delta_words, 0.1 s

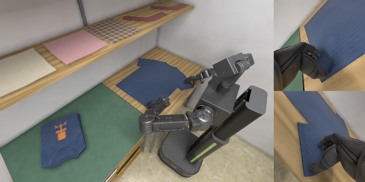R 570 967 948, 0 100 0, -88 0 47, 56, tips 13 5 104, 18 73 105, 3 74 105, -10 74 102, -23 75 92. L 162 967 655, 0 100 0, 76 0 -65, 48, tips 13 -9 105, 18 -70 105, 4 -69 105, -10 -70 102, -24 -71 92. Base. Camera 1766, 2 75 66, 100 -2 0

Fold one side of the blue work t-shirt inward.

R down 3 tipaway 0 open 1t500499500i500500500m500500500r500500500l500500500 L down 3 close 1t500500500i500500500m500500500r500500500
